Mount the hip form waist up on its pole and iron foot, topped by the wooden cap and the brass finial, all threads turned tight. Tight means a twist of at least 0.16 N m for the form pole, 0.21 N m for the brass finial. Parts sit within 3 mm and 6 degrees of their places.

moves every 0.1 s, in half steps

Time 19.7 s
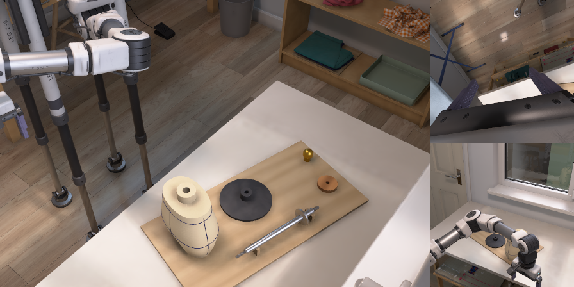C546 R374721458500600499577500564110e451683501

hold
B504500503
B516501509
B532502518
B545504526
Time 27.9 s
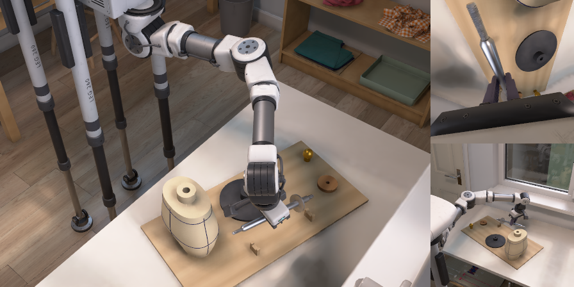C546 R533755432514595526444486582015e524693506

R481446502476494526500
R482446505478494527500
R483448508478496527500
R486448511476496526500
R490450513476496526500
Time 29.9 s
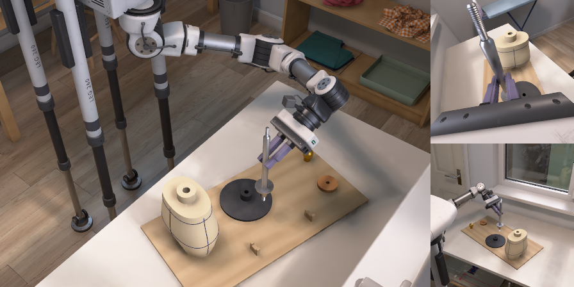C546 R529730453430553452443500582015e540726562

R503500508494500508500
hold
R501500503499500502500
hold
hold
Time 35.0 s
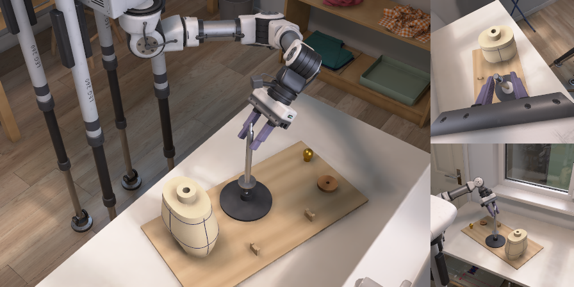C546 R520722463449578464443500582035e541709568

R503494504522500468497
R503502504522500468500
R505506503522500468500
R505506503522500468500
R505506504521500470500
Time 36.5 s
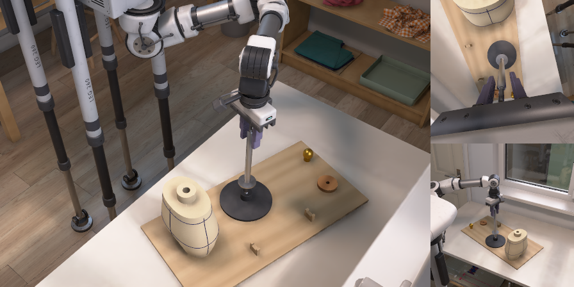C546 R522723465500600500439500579032e536679553

R500500500502428501500
R500500500500410500500e494484504
R502500501500400500500e498494504
R502500501500398500500e499496502
R500500500500398500500e502504501
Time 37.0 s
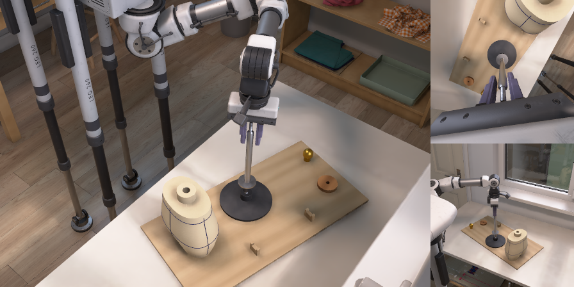C546 R522723465500600500401500510024e535675554

R500500500500398500500
R500500500502398501500e499498497
R500500500502398501500e501502498
R500500500500398500500e499500497
R500500500501396498500e501504498
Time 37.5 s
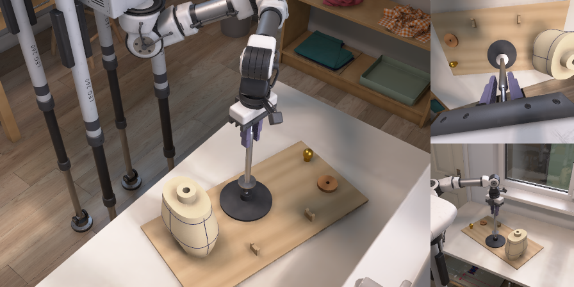C546 R522723465500600500433500425024e535675554

R500500500502396501500
R500500500502398501500e502504496
R500500500500398500500e501502498
R498500499500398500500e502504501
R500500500502398501500e500500500
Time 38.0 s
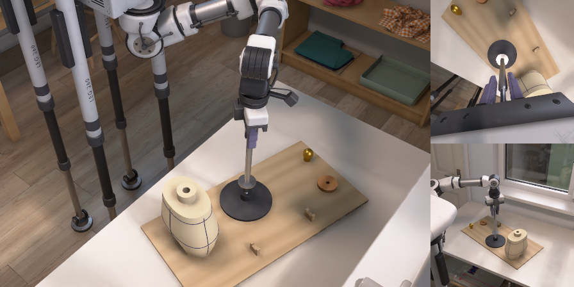C546 R522723465500600500522500402024e535675554

R500500500502402501500
R502500501501418498500e492480503
R500498500501440498500
R500500500500468500500
hold
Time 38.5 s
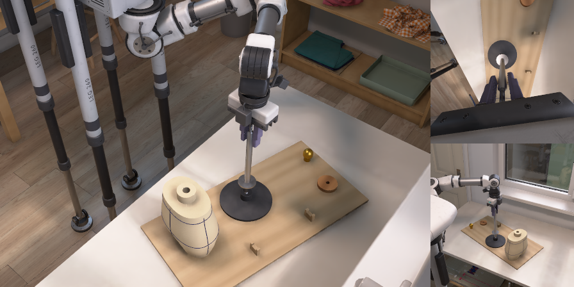C546 R522723465500600500576500435024e534672554

hold
R500500500500500500487
hold
hold
hold
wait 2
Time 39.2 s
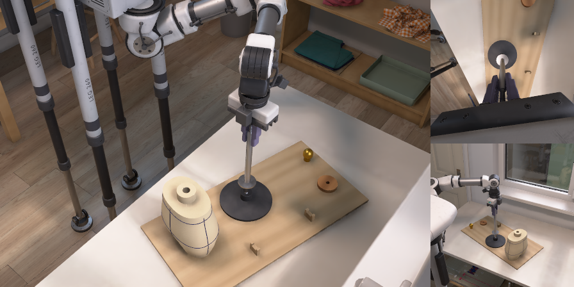C546 R522723465500600500577500436015e534672554

R500500500500504500500
R500500500500524500495
R500500500500548500500
R500500500500578500500
R500500500500600500500
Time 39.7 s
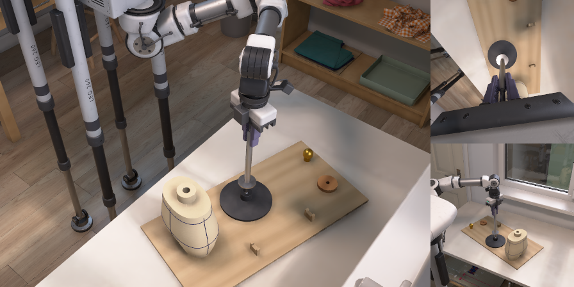C546 R522723465500600500551500414015e535675554

R500500500499610502500
R497500501499612502500
R497500501499614502500e512540493
R497500501499614502500
R499500502499612502500e503510499
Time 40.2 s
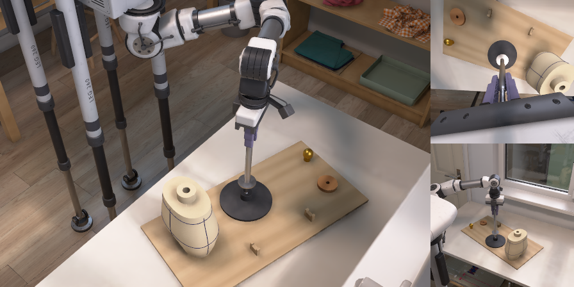C546 R522723464500600500452500412015e538684551

R498500504499612502500
R498500504499614502500e502506501
R499500502499614502500e499496502
R501500503499612502500
R500500504499612502500e501502503
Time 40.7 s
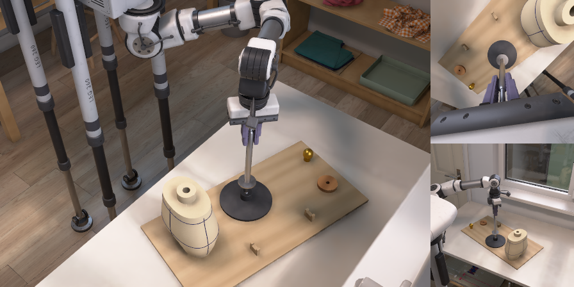C546 R522723464501600500400501497015e538685551

R501500503499612502500e499496506
R501502503499612502500e500500504
R501502503499614502500e498494504
R501502503499614502500
R503500504499612502500e501502503
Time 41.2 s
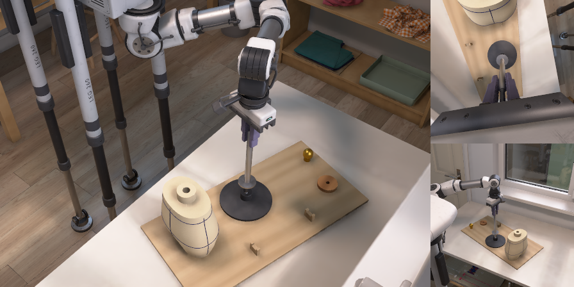C546 R522723464501600500447501585015e538684552

R504502502499612502500e499498502
R504502502499612502500
R502502501500612500500e499496502
R502502501500612500500
R504500502499612502500e502506501
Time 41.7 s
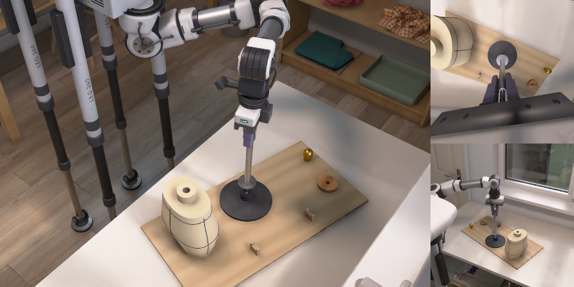C546 R521724465500600500546500589015e538684552

R504500500499614502500e498494504
R504500500499608502500
R503502499500588500500
R501502498500566500500
R503500499499536502500
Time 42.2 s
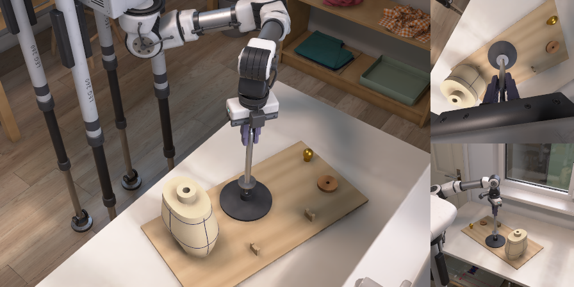C546 R522724465501600500598499522015e539686551

hold
hold
hold
R500500500500500500500
hold
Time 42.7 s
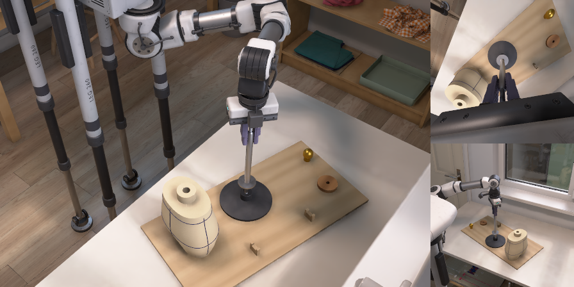C546 R522724465501600500599499516015e539687551

hold
hold
R501500498500498500510
R501500498500498500509
hold
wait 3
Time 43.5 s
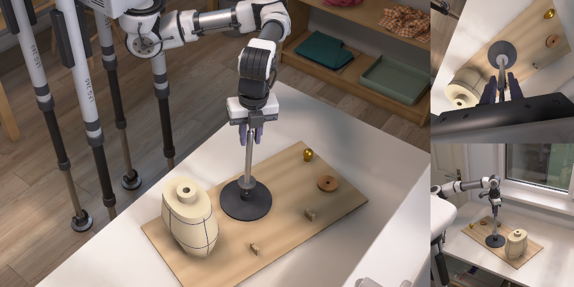C546 R522724465501600500599499517024e539687551

R500500500499492502500
R500500500499470502500
R500500500500442500500
R500500500502414501500
R501500498502396501500
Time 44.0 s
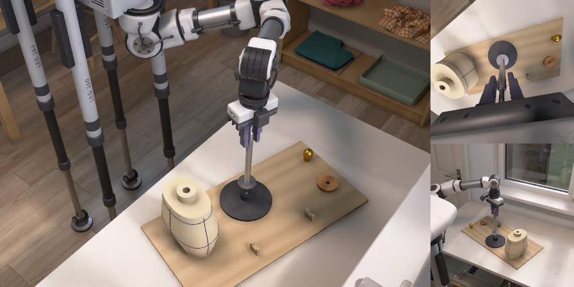C546 R522724465500600500579500562024e538684552

R503500499500388500500
R502500501501386498500
R500500500500388500500
R500500500500388500500
R500498500500386500500e496490503
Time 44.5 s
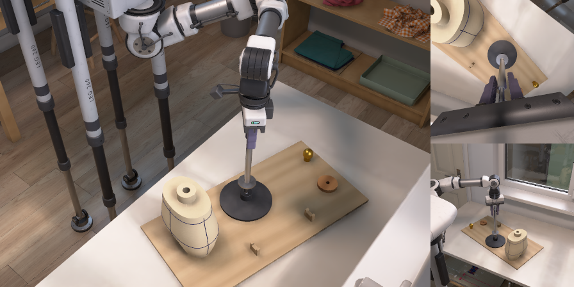C546 R522724465500600500487500599024e535675554

R500498500502386501500
R500502500502388501500e501504498
R500500500500388500500e499500502
R500500500500388500500e504508502
R500500500500386500500e500498500
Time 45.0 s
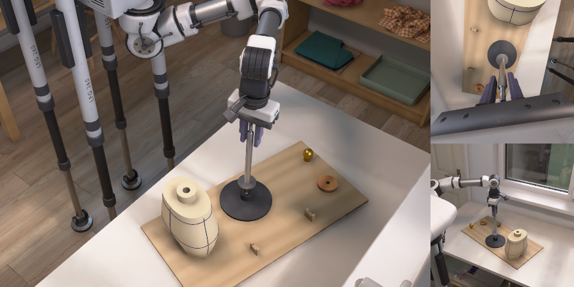C546 R522724465500600500408500538024e535675554

R500500500500386500500e500500500
R500500500502388501500e500500500
R500500500502388501500e501504498
R500500500502386501500e501502498
R500500500501386498500e497494501
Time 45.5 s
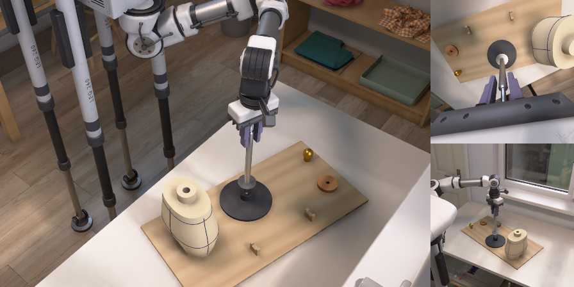C546 R522724465499600500421500439024e535676554

R500500500501388498500e500500500
R500500500500388500500e500500500
R500500500502388501500e503506499
R500500500502386501500e497494501
R500500500500386500500e500500500
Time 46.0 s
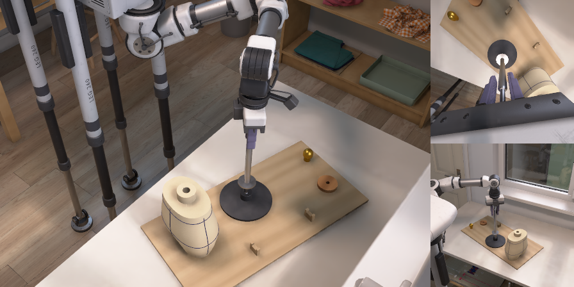C546 R522724465500600500513500401024e535675554

R500500500501388498500e499498502
R500500500502396501500
R500500500502416501500
R500498500500444500500e499496502
R500500500500474500500
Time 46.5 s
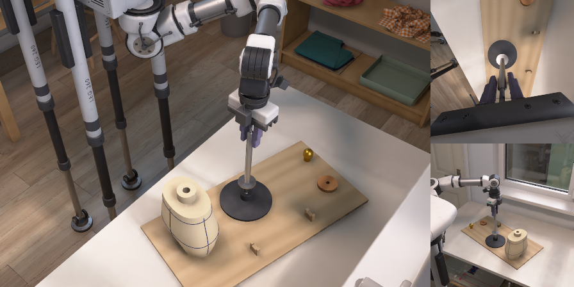C546 R522723465500600500576500435024e534673554

R500502500500492500500
hold
R500500500500500500487
hold
R500500500
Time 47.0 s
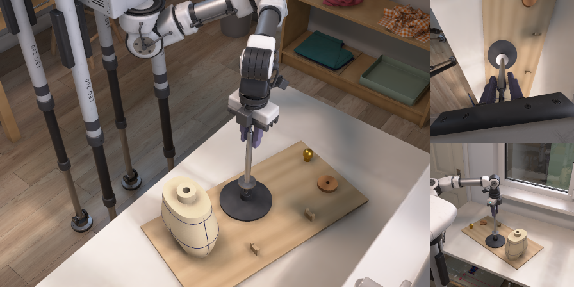C546 R522724465500600500577500437024e534673554

hold
hold
hold
R500500500500510500500
R500500500500532500495
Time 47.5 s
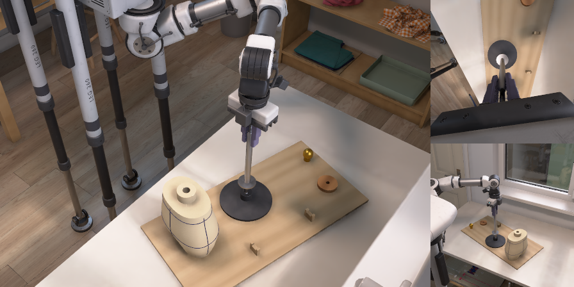C546 R522724465500600500574500432015e534673554

R500500500500558500500
R500500500500584500500
R500500500500604500500e515540492
R500500500500612500500
R500500500499614502500
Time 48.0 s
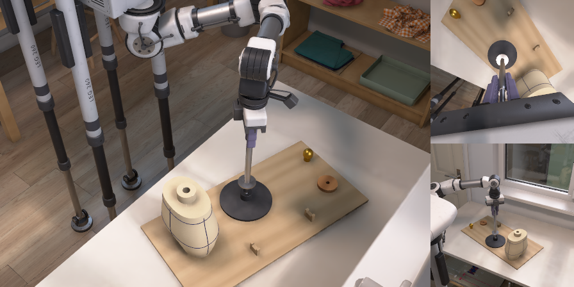C546 R522724465501600500497500400015e537681552

R500500500499612502500
R499500502499612502500e502508501
R499500502499614502500
R499500502499614502500e502508496
R499500502499612502500e498494504
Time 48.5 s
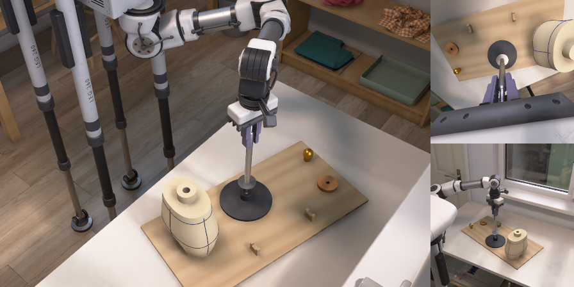C546 R522724464501600500412501453015e538685551

R499500502499612502500
R501500503499614502500e498494504
R501500503499614502500
R501500503499612502500e503506504
R502500501499612502500e498494504
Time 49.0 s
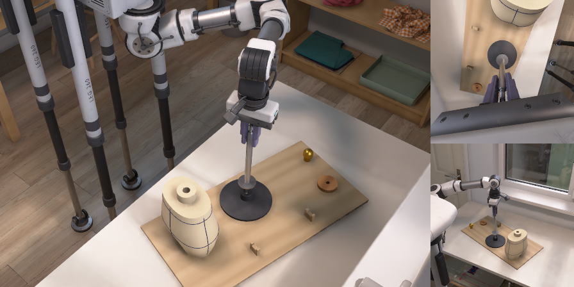C546 R522724464501600500415500552015e538685551

R501500503499612502500
R501500503499612502500e501502503
R502500501499614502500e499496502
R504500502499614502500
R504500502499612502500e499498502
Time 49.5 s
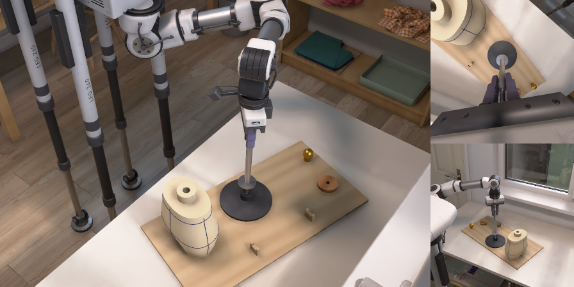C546 R522724465500600500502500600015e538685551

R502500501499612502500
R502500501498612499500e502506501
R503500499498614499500e498492504
R504500500499614502500
R503500499499604502500
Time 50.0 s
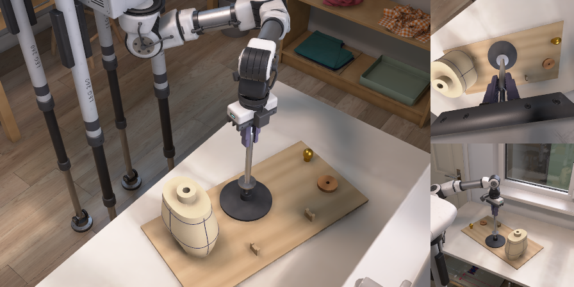C546 R522724465500600500587500549015e538685551

R503500499499582502500
R503500499499556502500
R501500498499528502500
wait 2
R501500498499498502510
R501500498499498502508
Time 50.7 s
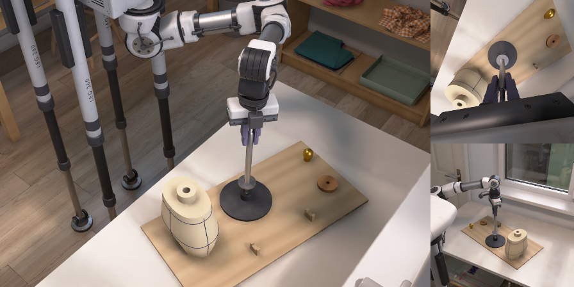C546 R522724465500600500599499516015e539688550

hold
hold
hold
R500500500500480500500
R500500500500456500500
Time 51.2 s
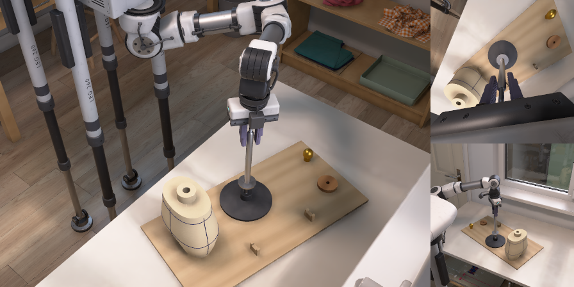C546 R522724465500600500598500522023e539688550

R500500500500428500500
R500500500500404500500e491466509
R500500500500390500500
R500498500500386500500
R500500500502388501500
